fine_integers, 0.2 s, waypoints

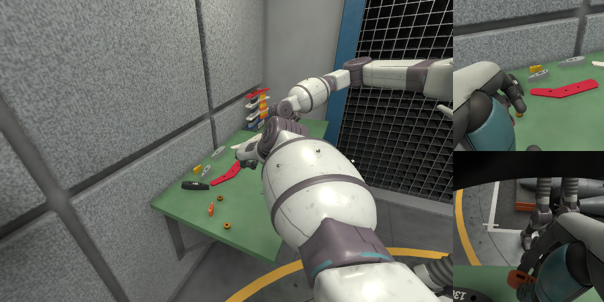R 522 -398 893, 0 -35 -94, -80 56 -21, 10, tips 22 42 153, 34 73 155, 9 72 154. L 675 -49 1026, -12 -43 -89, -97 25 0, 35, tips 23 -20 140, 24 -96 141, 8 -55 92. Base. Camera 587 525 1422, 28 -83 -49, -96 -28 -8
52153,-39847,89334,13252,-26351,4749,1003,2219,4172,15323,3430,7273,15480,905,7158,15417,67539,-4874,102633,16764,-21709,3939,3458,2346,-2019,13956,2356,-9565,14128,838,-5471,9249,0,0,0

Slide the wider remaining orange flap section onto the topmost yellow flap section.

52933,-39780,92636,9331,-27600,4334,18,2571,7724,13872,3027,5422,14729,756,5506,14567,67582,-4903,102577,16769,-21710,3927,3460,2340,-2013,13955,2353,-9569,14123,813,-5486,9212,-1,-17,-1
